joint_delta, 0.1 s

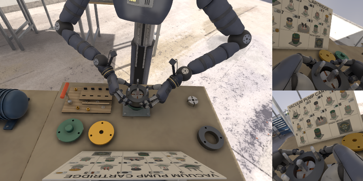R joints 19 36 -67 108 3 -19 102, 406 45 932, -7 86 -51, 100 8 -1, 90, tips 13 -6 124, 22 101 125, 4 97 126, -10 43 56, -22 41 51. L joints 6 57 -56 114 -35 -9 146, 401 108 934, 7 -86 -51, -100 -9 0, 90, tips 13 6 125, 22 -101 126, 4 -97 125, -10 -43 56, -22 -41 51. Torso joints 838. Base. Camera 864 145 1490, -65 -11 -75, -23 97 6

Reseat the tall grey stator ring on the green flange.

R504501500514504492501485t509549498i501475503m501478499r500500500l500500500 L506506496515506494499485t509455500i500522503m501522499r500500500l501500501 B500500500
